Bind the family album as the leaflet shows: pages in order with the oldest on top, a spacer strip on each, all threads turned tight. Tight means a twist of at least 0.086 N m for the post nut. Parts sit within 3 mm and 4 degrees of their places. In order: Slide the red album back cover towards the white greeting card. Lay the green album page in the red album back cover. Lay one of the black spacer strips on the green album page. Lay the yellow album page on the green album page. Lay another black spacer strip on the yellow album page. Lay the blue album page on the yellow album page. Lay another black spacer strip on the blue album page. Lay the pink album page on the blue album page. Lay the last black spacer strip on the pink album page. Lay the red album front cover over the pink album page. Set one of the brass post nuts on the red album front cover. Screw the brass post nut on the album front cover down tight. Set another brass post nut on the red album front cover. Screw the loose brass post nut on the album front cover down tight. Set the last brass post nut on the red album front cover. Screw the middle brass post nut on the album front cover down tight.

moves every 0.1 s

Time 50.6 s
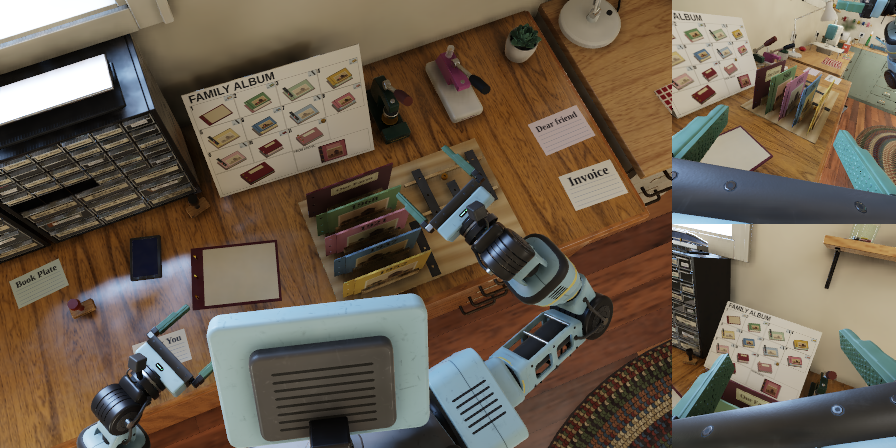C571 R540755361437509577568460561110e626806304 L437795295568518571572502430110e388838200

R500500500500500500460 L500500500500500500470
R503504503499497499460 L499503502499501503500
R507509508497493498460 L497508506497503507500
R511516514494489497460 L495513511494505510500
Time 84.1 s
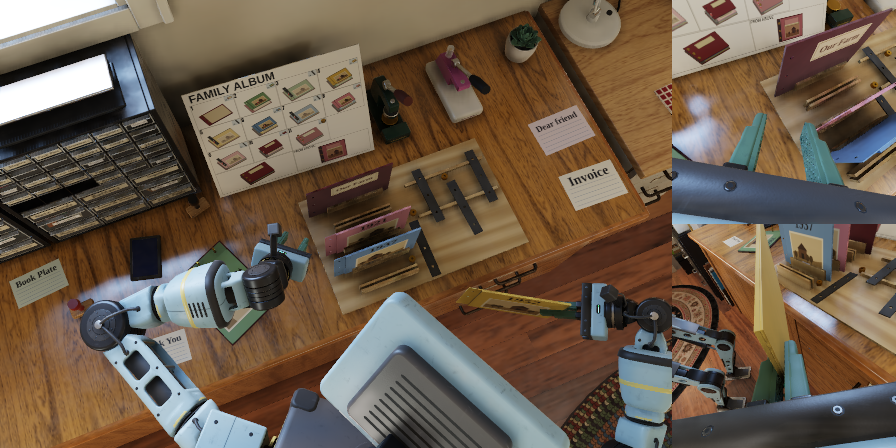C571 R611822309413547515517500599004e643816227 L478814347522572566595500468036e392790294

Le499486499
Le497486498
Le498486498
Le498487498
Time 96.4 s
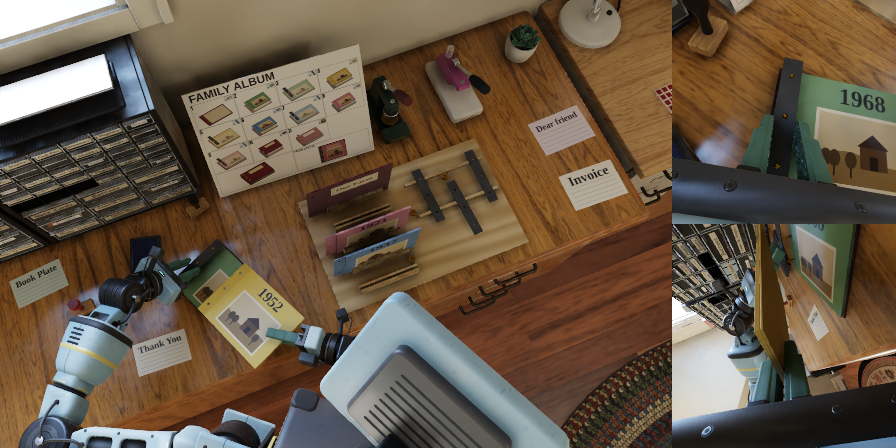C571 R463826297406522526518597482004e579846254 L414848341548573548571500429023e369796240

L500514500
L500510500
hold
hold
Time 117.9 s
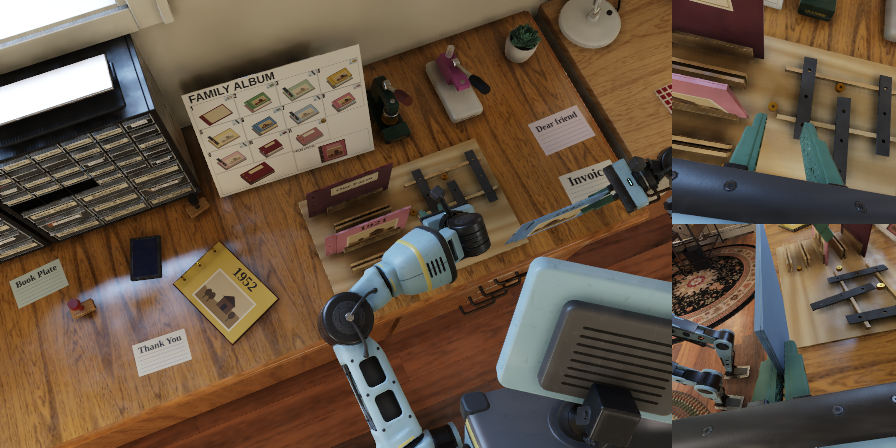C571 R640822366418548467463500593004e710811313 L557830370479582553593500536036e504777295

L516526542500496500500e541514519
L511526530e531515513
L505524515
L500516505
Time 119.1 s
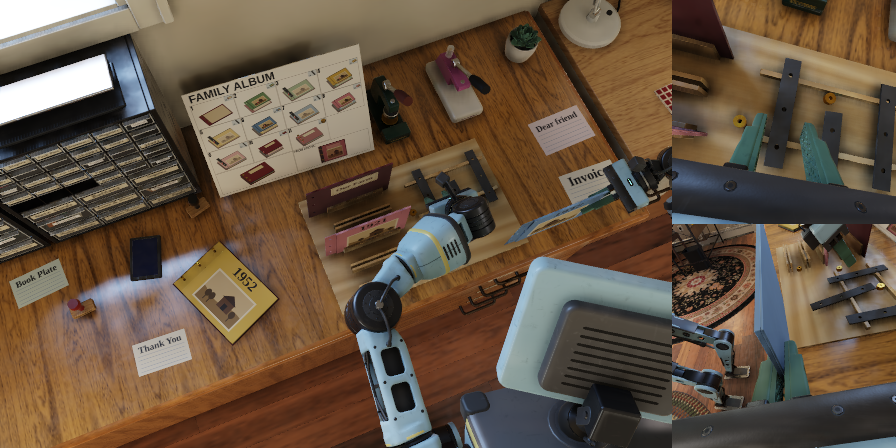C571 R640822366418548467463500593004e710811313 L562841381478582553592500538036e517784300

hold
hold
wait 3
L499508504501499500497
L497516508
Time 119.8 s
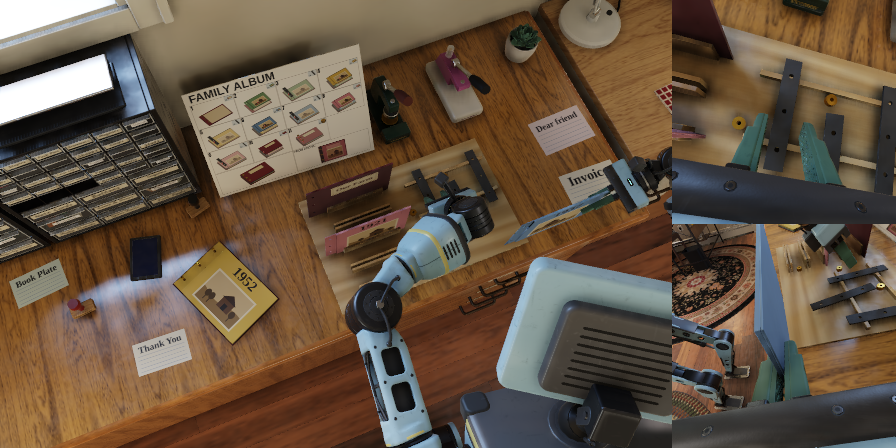C571 R640822366418548467463500593004e710811313 L561842382478582553592500539034e517785301

L497520509
L498517508
L499515504
L500513501
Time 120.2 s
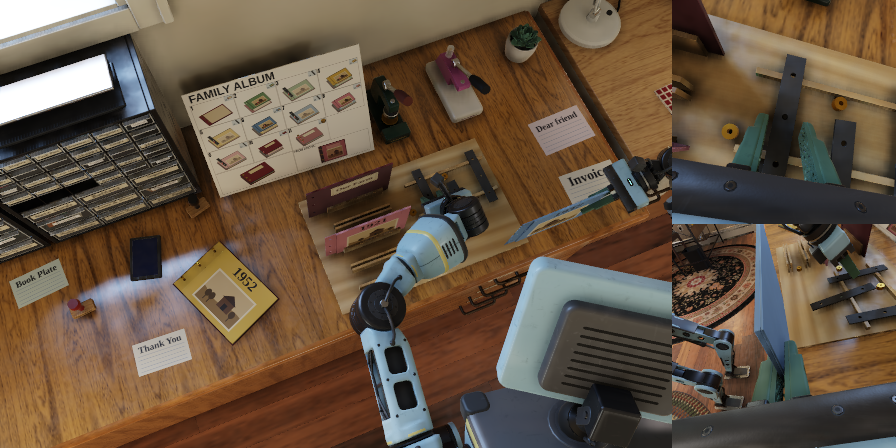C571 R640822366418548467463500593004e710811313 L560850385477582553592500539033e520790301

L500508500
hold
hold
L500500500500500499494
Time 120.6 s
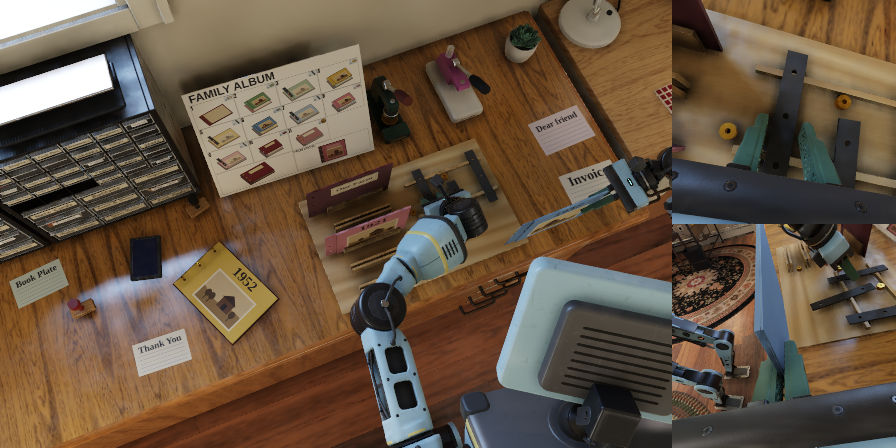C571 R640822366418548467463500593004e710811313 L560851385477582553592500539032e520791301

hold
L500500500500500500494
hold
L500500500500501500494
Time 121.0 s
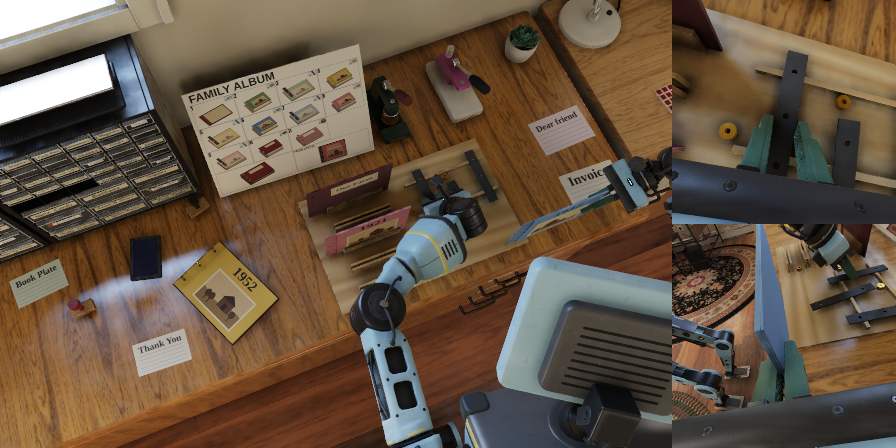C571 R640822366418548467463500593004e710811313 L560851385478582553592499539024e520791301

hold
L500500500500500500494
hold
hold
hold
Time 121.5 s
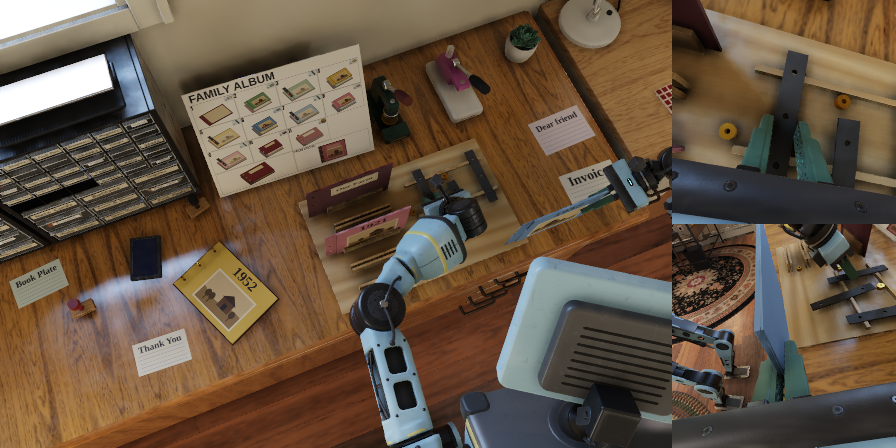C571 R640822366418548467463500593004e710811313 L560852385478582553592499539023e520791301

L501485498
R499499499499500500500 L501469496
R492493494496503501500 L498455494500501500500
R483487488492505501500 L494450494500503500500
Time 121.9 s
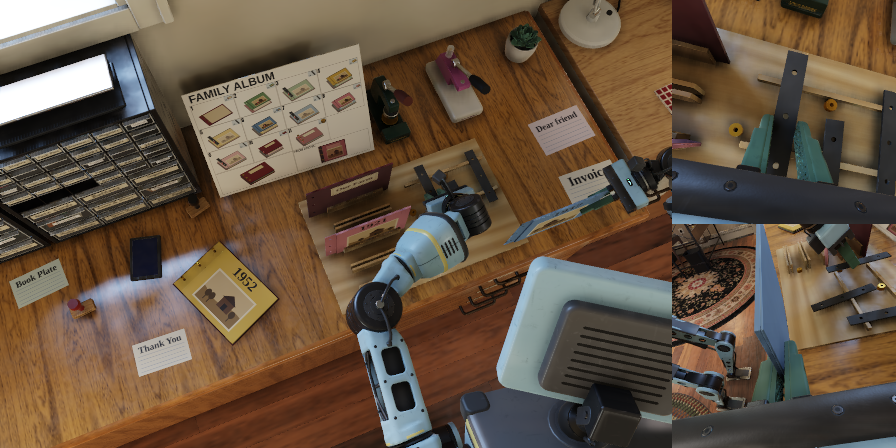C571 R639821365418546467464502593004e710812313 L560840383478582554592499538023e517785300

R476481483488507501500 L490446495501504500500e482470492
R471478481485509502500 L487446495501505500500e481471490
R469477479484510502500e504501496 L485447495501506500500e481473488
R469475479484510502500e505500496 L482448495501507500500e480475486
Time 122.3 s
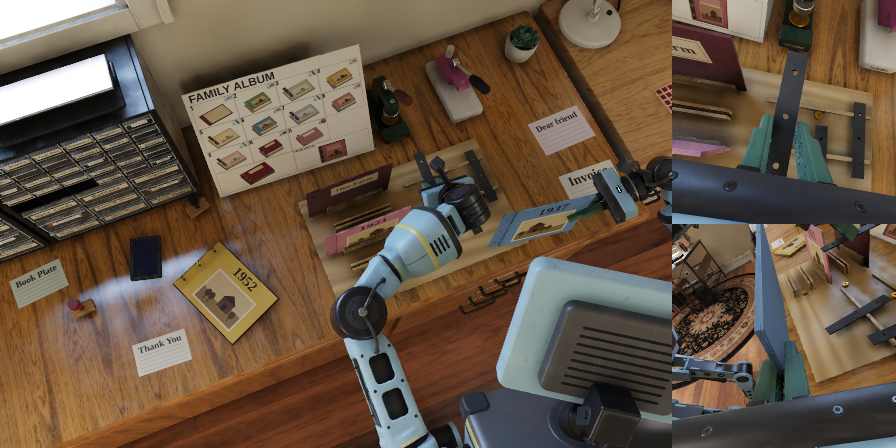C571 R629813359414540469474518595004e712812311 L556820381482581556595499532023e509773296

R469476479484510502500 L476453492501510500500e473479482
R470476480484510502500 L469460490502512500500
R469476480484510502500 L462473487503515500500
R469477479484510502500 L456488485503518501500
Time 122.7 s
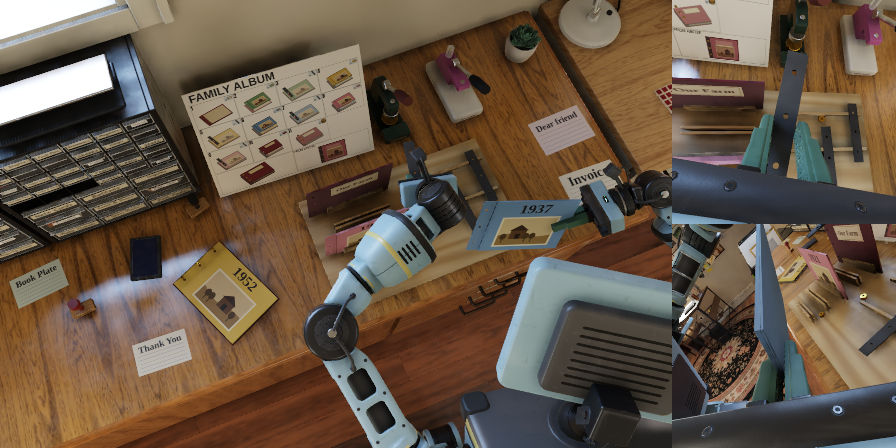C571 R614802349408530475489542590004e714812310 L542800377493579561599499513023e494767287

R469477480484509502500 L454498484503519501500
R469476480484509502500 L456502484502518500500
R470477480484510502500 L463503487502515500500
R471477481485510502500 L472503490502511500500
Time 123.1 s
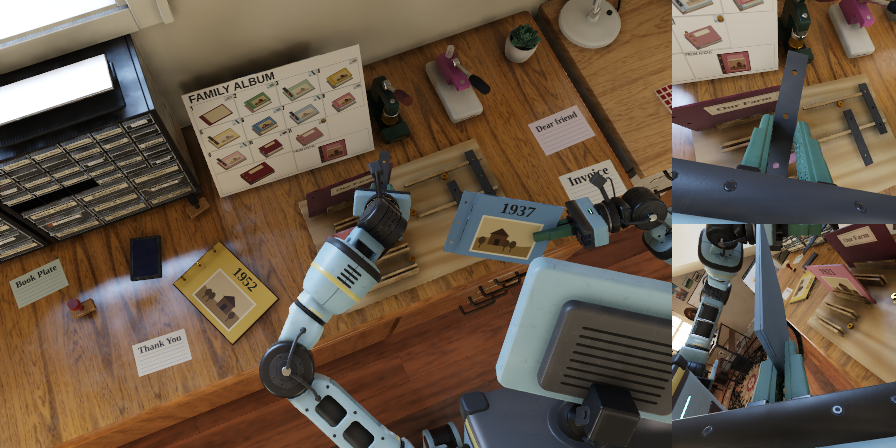C571 R600792340404522483500562578004e713810312 L524800371508576564599500487023e477772272

R476482484488508502500 L486501494501506500500
R483487489491505501500
R492493494495503501500 L500500501
L500500501
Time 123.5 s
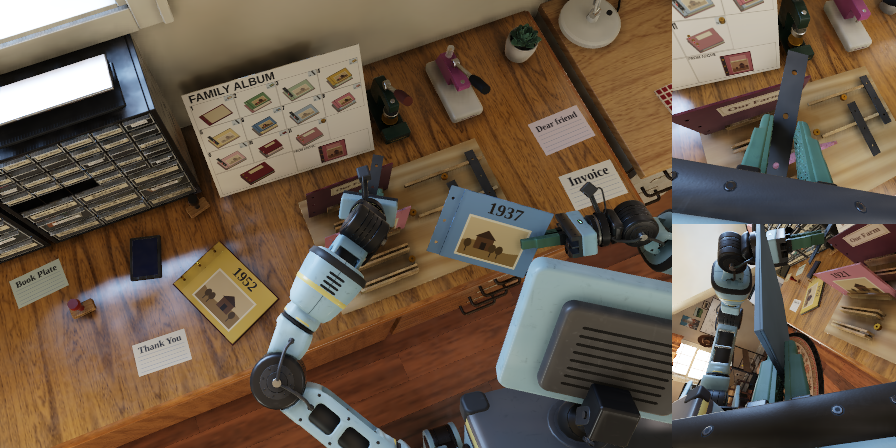C571 R592786335402518488505573569004e711806314 L520800369512576564598500482023e474774269

R500500500
hold
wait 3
L501500500
hold
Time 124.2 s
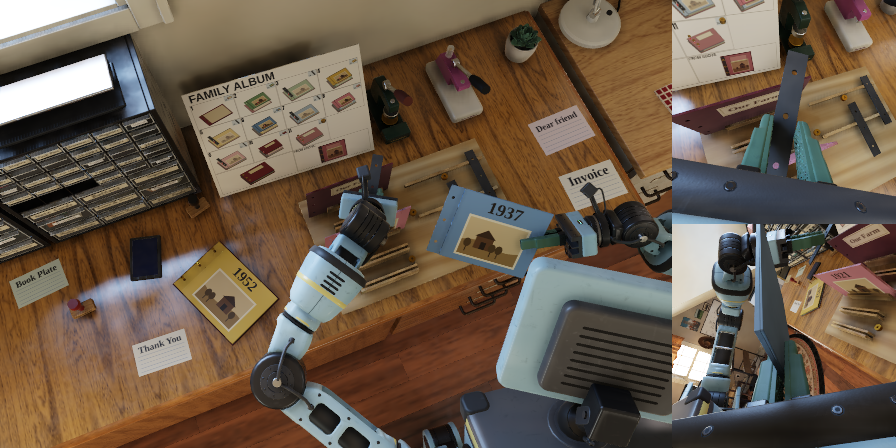C571 R592786335402518488505573569004e711806314 L520800369512576564598500482023e474774269

hold
hold
B500501500
B500504500
B501507500
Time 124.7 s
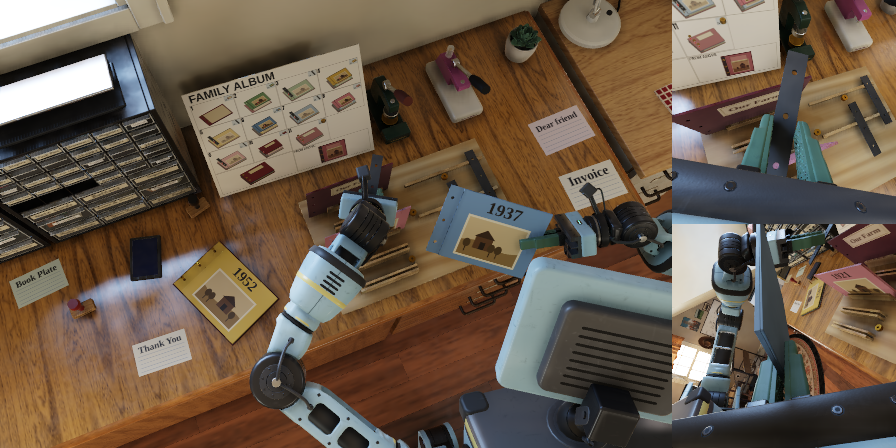C571 R591786335402518488505573569004e711806314 L520800369512576564598500482023e474774269

B502511500
B502515500
B502519500
B502522500
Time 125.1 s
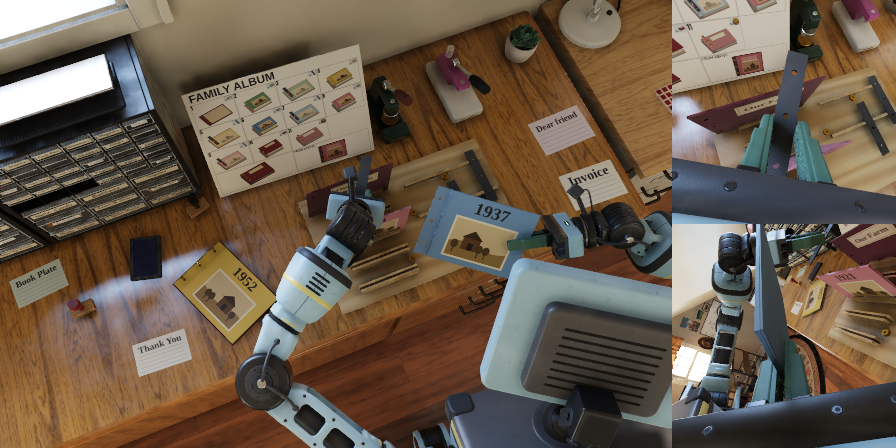C571 R584786334402518488505573569004e705806313 L513800368512576564598500482023e468774268

B503525499
B503528499
B504531500
B504534500
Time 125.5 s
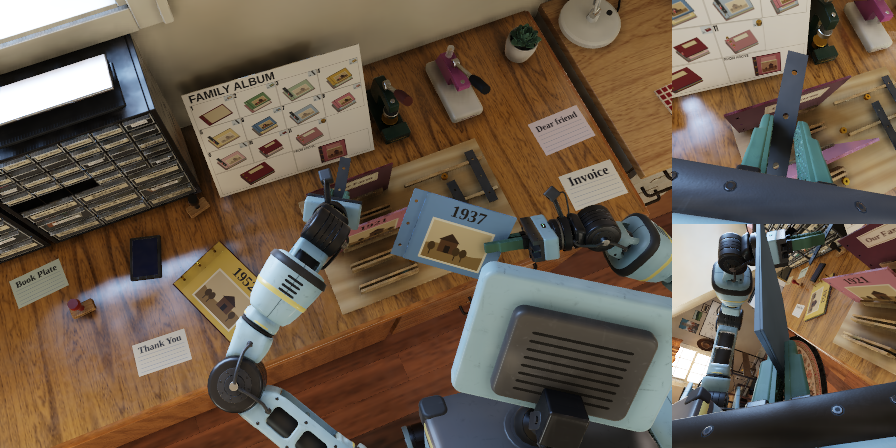C571 R572786333402518489505573569004e693806312 L500800367512576564598500482023e456774267

B504535499
B504536499
B505538500
B505539500
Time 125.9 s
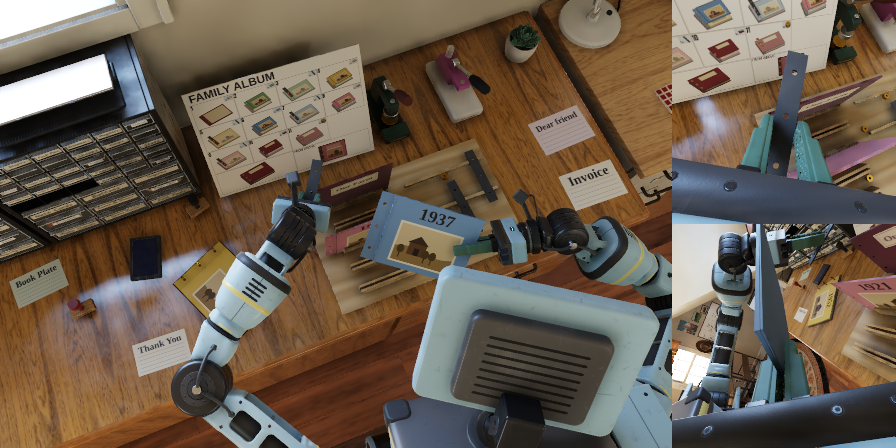C571 R556786332402518489506573569004e677806310 L485800366512576564598500482023e440774266

B505539499
B504538499
B504538500
B504538500
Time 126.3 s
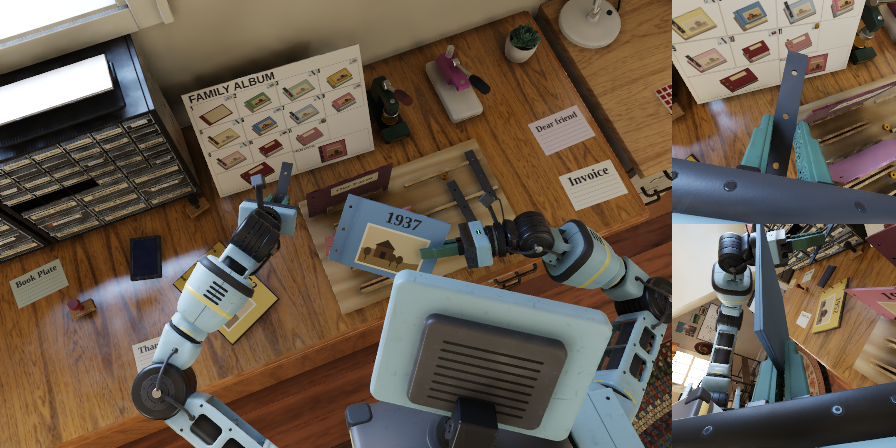C571 R540786330402518489506573569004e661806309 L468800365512576564598500482023e424774264

B504537499
B504535499
B504533500
B504531500
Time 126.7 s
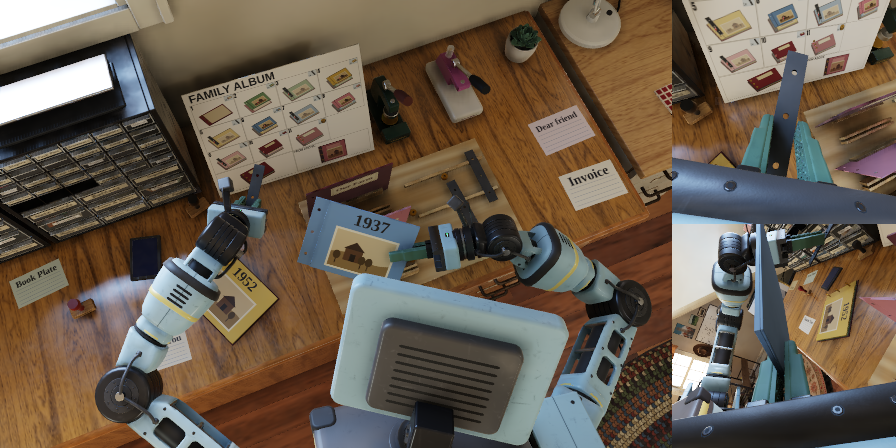C571 R525786329402518489506573569004e646806307 L453800363512576564598500482023e408774263

B504529500
B503526499
B503522500
B502519500
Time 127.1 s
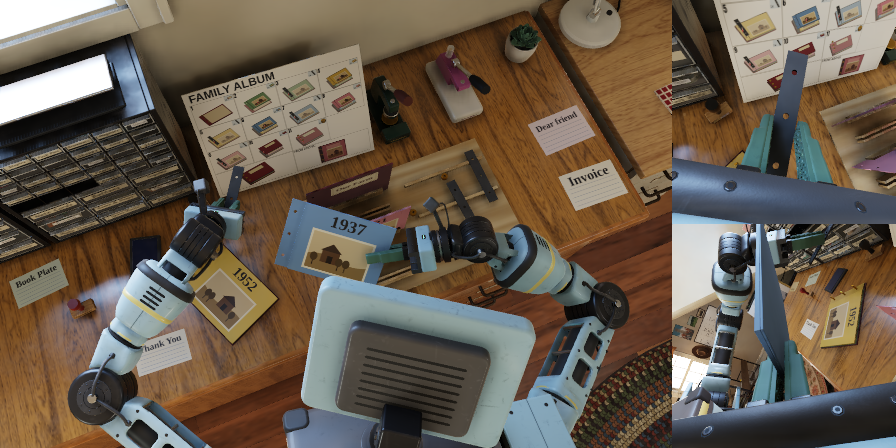C571 R515786328402518489506573569004e634806306 L443800363512576564598500482023e397774262

B502515500
B501512499
B501508500
hold
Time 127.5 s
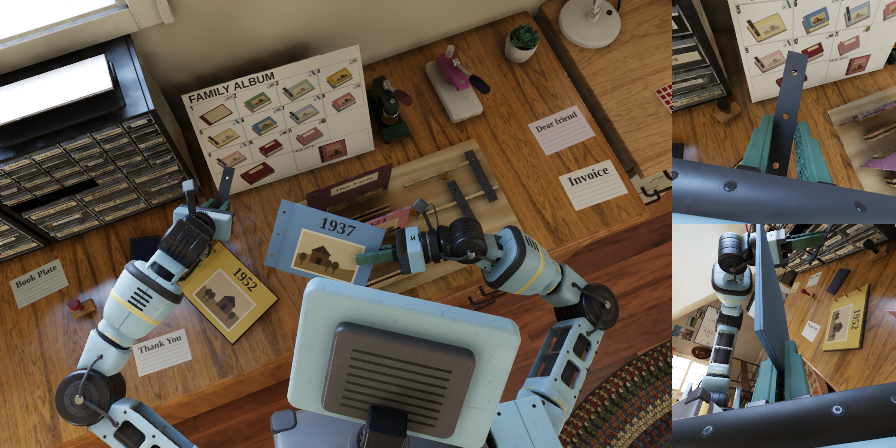C571 R509786327402518489506573569004e629806305 L438800362512576564598500482023e392774262

hold
hold
hold
hold
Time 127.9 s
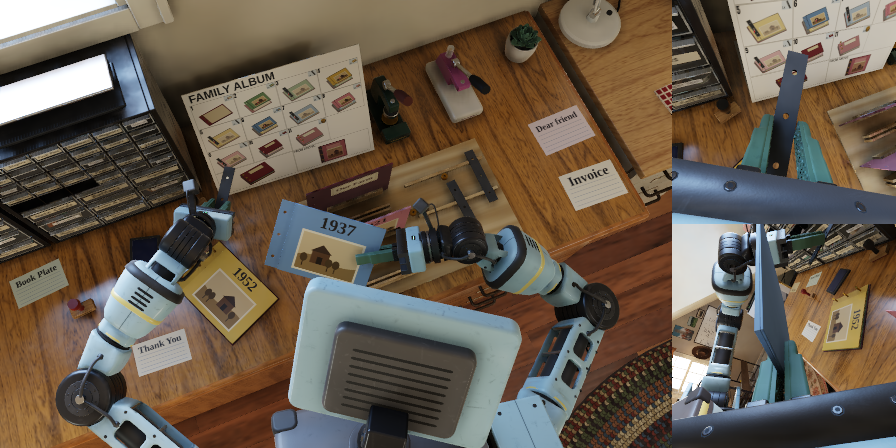C571 R510786327402518489506573569004e629806305 L438800362512576564598500482023e392774262

R490497494497499504500 L491508496499504500500
R480494488493498509500 L481516492499508501500
R471492483489497512500 L471524489499510501500
R467491481487497513500 L467529487498513501500
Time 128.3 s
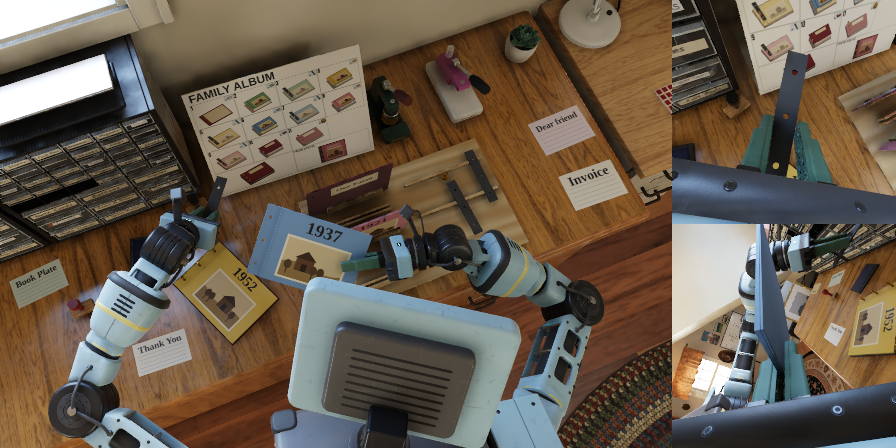C571 R501783322401504484494580559004e624811307 L429808359519577561595501470023e388778257

R467493481486499513500 L465531485497514501500
R467495482485500512500 L464531485498514501500
R468498484483501510500 L464530485498514501500
R469502486482502508500 L464531485498514501500
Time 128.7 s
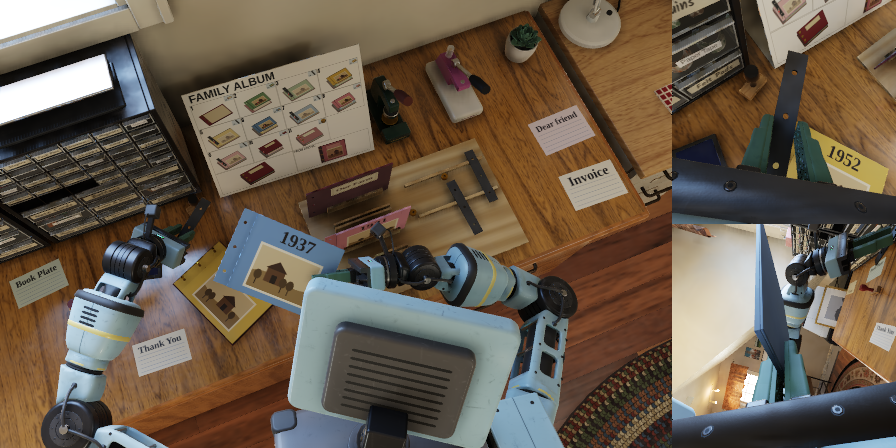C571 R486782315402484486480590539004e613817310 L414821353530579553587501450023e383785248

R471507488483504505500 L466530486498513501500
R473511489484505503500e488461518 L468528487498513501500
R474517489484506501500 L470529485498513502500
R473525491483507498500 L471532483498512502500
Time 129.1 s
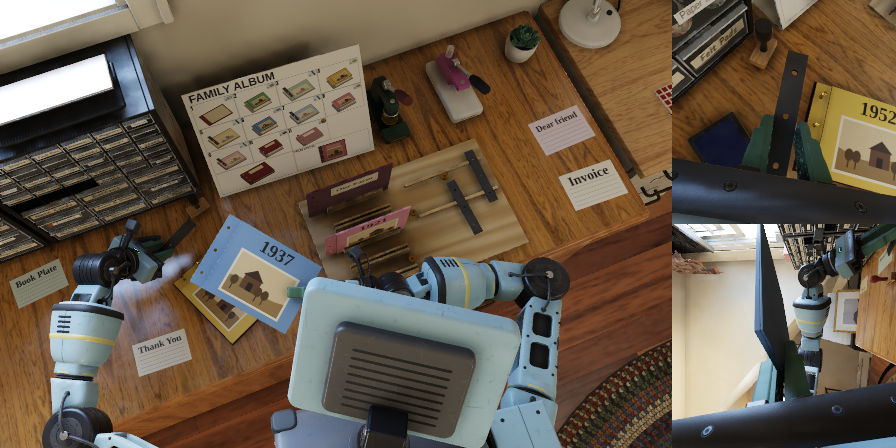C571 R474788310402478499478596517004e606805317 L400834346538581544576500435023e381790245

R474531490483508494500 L483529484498509501500e498505494
R477537489485509491500 L498523487e498505493
R482542487487509489500 L505514492e498503493
R485545485488508487500e466487505
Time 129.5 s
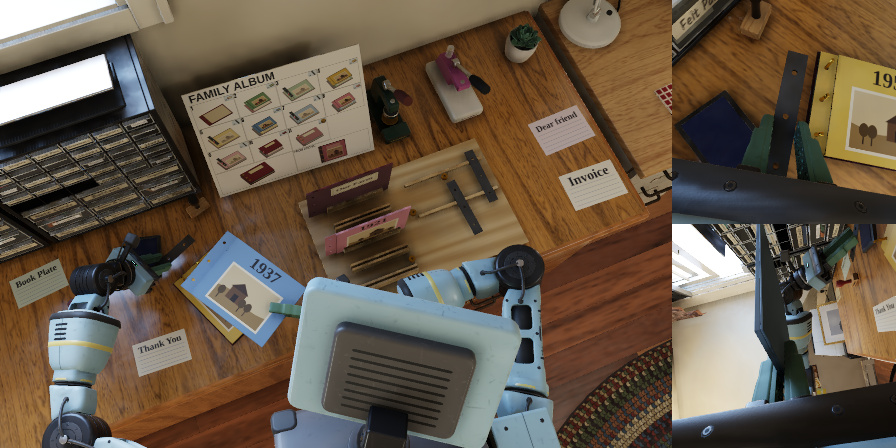C571 R465804305401493515492600497004e593795322 L399843342540582541572500431023e380793242

R489549484490508485500e467489504
R493548484492508484500e466492501
R497543485494507485500
R499533488496505488500
